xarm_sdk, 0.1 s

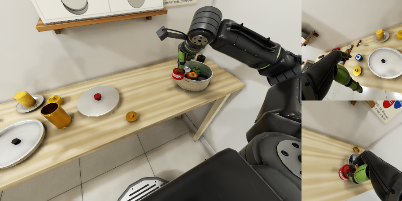R 434 -340 155, 4 -2 -100, 86 -51 5, 3, tips 15 34 124, 16 58 125, 6 45 63, -10 42 56, -22 42 51. L 384 424 196, 3 1 -100, -89 -46 -3, 96, tips 15 12 123, 21 -106 124, 4 -106 125, -13 -107 122, -28 -104 102. Base. Camera 90 -34 450, 59 -29 -75, -44 -90 0
right.set_servo_cartesian([434.4, -339.7, 154.5, 177.4, -0.2, 59.1])
right.set_gripper_position(26)
right.move_thumb(15.3, 33.6, 123.7)
right.move_index(15.8, 58.0, 125.2)
right.move_middle(6.4, 44.9, 63.1)
right.move_ring(-9.9, 42.4, 56.0)
right.move_little(-21.8, 41.8, 50.6)
left.set_servo_cartesian([383.7, 424.5, 195.9, -178.2, -0.4, -62.8])
left.set_gripper_position(850)
left.move_thumb(15.1, 12.0, 123.1)
left.move_index(21.1, -105.6, 124.2)
left.move_middle(4.0, -106.2, 125.3)
left.move_ring(-12.6, -106.9, 121.5)
left.move_little(-28.1, -104.4, 102.2)
base.move(0.0, 0.0, 0.0)

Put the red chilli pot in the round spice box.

right.set_servo_cartesian([430.9, -396.2, 150.8, 177.4, -0.2, 51.8])
right.set_gripper_position(3)
right.move_thumb(16.2, 46.8, 119.5)
right.move_index(17.8, 44.1, 120.2)
right.move_middle(6.3, 44.4, 63.3)
right.move_ring(-10.0, 42.6, 56.0)
right.move_little(-21.5, 41.8, 50.5)
left.set_servo_cartesian([383.8, 424.6, 195.7, -178.2, -0.3, -62.7])
base.move(-0.1, -0.2, 0.0)
